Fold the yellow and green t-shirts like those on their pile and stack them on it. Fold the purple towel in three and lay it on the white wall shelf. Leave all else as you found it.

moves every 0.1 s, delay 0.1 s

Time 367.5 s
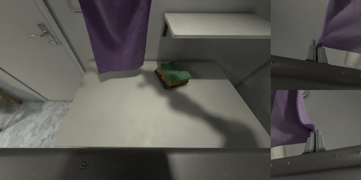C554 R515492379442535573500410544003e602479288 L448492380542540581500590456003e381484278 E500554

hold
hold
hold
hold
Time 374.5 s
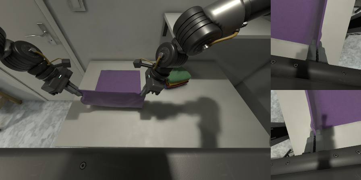C554 R509600313465594494501507600003e589504317 L437600313540591493499493400003e357522284 E500554

R501513489494500499500e496509506 L500514490494500500500
R501507494e497504503 L500507494
Re499501501 L500502498
R500500499
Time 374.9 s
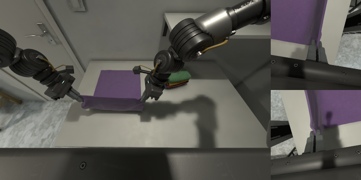C554 R509604310466593489501512599003e587507319 L436604311540591489499488401003e357524285 E500554

hold
hold
hold
hold
hold
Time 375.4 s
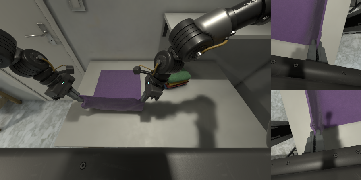C554 R509604310466593489501512599003e587507319 L436604311540591489499488401003e357524285 E500554

hold
hold
hold
hold
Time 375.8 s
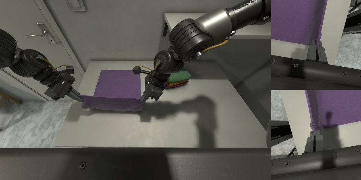C554 R509604310466593489501512599003e587507319 L436604311540591489499488401003e357524285 E500554

R499501506499500500500 L499501505498501502500
R499503513 L498503511496501504500
R499505519498500500500 L497505516494501506500
R498506522498500500500 L497506519494501508500
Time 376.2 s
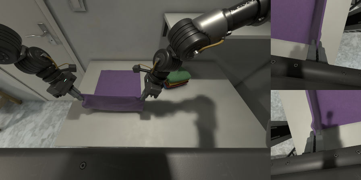C554 R509605315466593487501514599003e588509320 L436605315535592483499482402003e361522291 E500554

R497507522498500500500 L497506519494501508500
R497508521498500500500 L496507519495502507500
R498509521498500500500e495508505 L496510518495502506500
R498512521498500499500e492508506 L497512518496501506500e519506523
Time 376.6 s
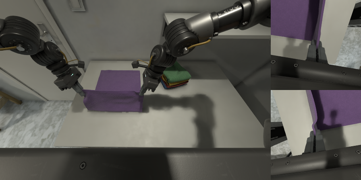C554 R508608323466593485501517599003e586513323 L434608322526594476498476403003e371520301 E500554

R498515520498500499500e490511507 L498514518496501506500
R497516520498500499500 L498516518496501505500
R498517520498500499500 L498518518496501504500
R499518519498500498500 L499519517496501504500
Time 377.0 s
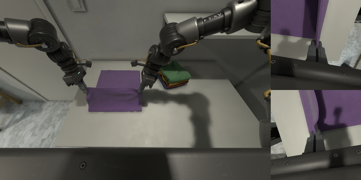C554 R507616332468593481501520598003e582518326 L433616331518594470499469405003e379523310 E500554

R499519517498500498500 L499519516496502504500
R499520517498500498500 L499519515496502504500
R500521517498499498500 L500520515497501504500e519515517
R500521516499499498500 L500521514497501503500e519521517
